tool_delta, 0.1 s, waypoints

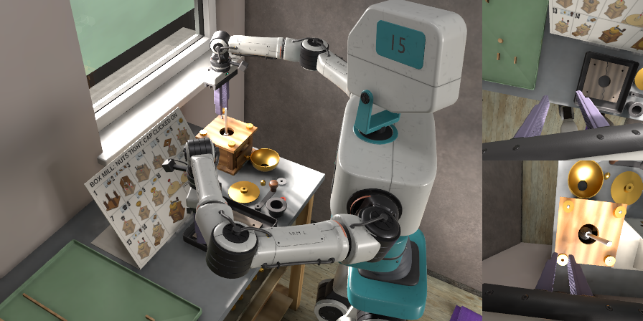R -65 1062 1524, 0 100 0, -56 0 -83, 23. L -91 1017 919, 0 100 0, 19 0 98, 61. Base. Camera 1215, 0 65 76, 100 0 0

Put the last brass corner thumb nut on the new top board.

R500500512500500500477 L501500500499500500500 B500500501
